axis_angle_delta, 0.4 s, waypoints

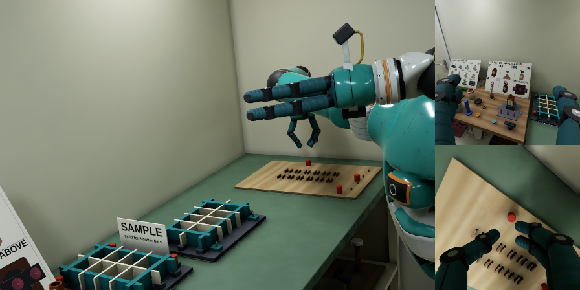R -11 -790 894, 0 -1 -100, -98 19 0, 21, tips 0 -20 146, 12 18 147, -12 19 146. L 512 169 1260, 86 -50 -7, -51 -86 -8, 126, tips 0 75 145, 12 -74 147, -12 -74 147. Base. Camera 789 851 1394, -27 -93 -25, -94 31 -11

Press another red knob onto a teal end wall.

right position: -0.6 -0.5 -3.1; rotation: -0.84 0.42 0.34 0.4; gripper: 2.1; thumb: 0.0 0.0 0.0; index: 0.0 0.0 0.0; middle: 0.0 0.0 0.0
left position: 0.0 0.0 0.0; rotation: 0.10 0.29 0.95 0.1
base: 0.0 0.0 0.0
